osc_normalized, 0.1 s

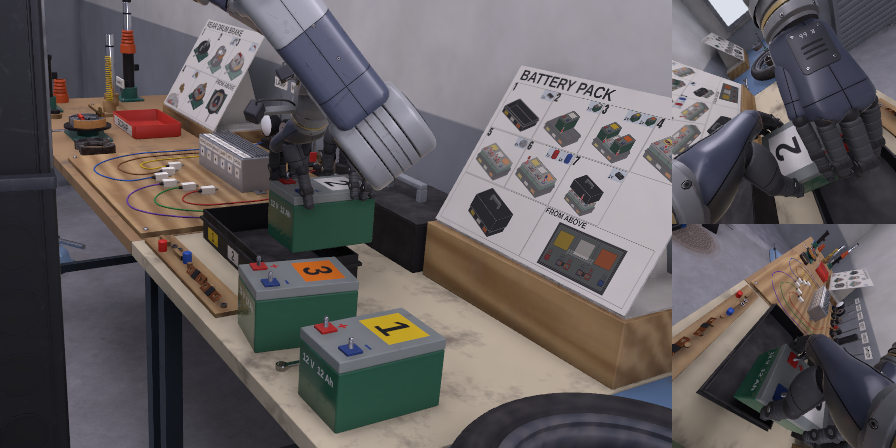R 318 120 155, 17 -2 -98, -14 99 -4, 94, tips 19 -5 124, 21 105 123, 4 103 125, -13 102 121, -28 104 102. L 404 134 161, -12 -6 -99, -13 99 -5, 93, tips 13 5 124, 21 -104 124, 4 -104 125, -13 -104 121, -28 -102 103. Base. Camera -117 -1052 534, 38 87 -32, 92 -38 6

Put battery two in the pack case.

[-0.030, 0.047, 0.000, 0.000, 0.000, 0.000, -0.65, 0.000, 0.000, 0.000, 0.000, 0.000, 0.000, 0.000, 0.000, 0.000, 0.000, 0.000, 0.000, 0.000, 0.000, 0.000, -0.031, 0.043, 0.001, 0.000, 0.000, 0.000, -0.64, 0.000, 0.000, 0.000, 0.000, 0.000, 0.000, 0.000, 0.000, 0.000, 0.000, 0.000, 0.000, 0.000, 0.000, 0.000, 0.000, 0.000, 0.000]
